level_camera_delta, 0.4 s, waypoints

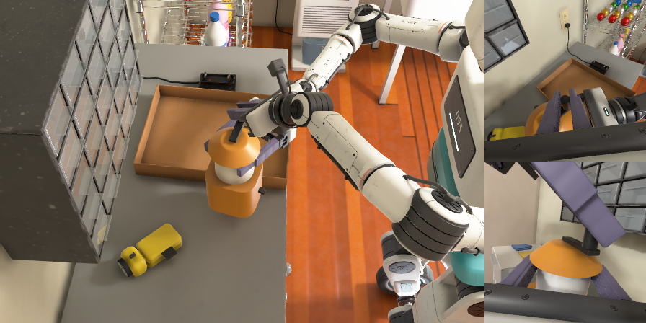R -34 977 744, -69 -1 -73, -73 0 69, 88. L -7 908 817, -51 65 57, 74 0 67, 18. Camera 1215, 0 80 60, 100 0 0

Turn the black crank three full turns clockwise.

R501497499501500500490 L540500456500500500499
